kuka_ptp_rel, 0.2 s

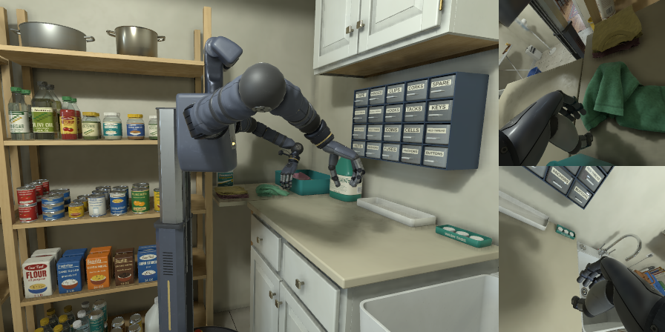R joints 109 57 -112 130 52 -68 83, 500 -195 1122, 9 0 -100, 100 1 9, 27, tips 15 26 125, 21 68 125, 4 68 125, -12 68 122, -27 70 110. L joints 96 83 -123 83 118 -82 -132, 352 523 960, 8 12 -99, 55 83 14, 36, tips 15 -21 124, 21 -72 126, 4 -72 125, -13 -73 122, -27 -75 109. Torso joints 807. Base. Camera 288 -1078 1286, -9 99 -13, 100 10 1

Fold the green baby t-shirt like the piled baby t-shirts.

L: PTP_REL {A1 -2.37, A2 -0.91, A3 -0.58, A4 -0.73, A5 0.84, A6 2.61, A7 -1.21}
L: GRIP(36.5)
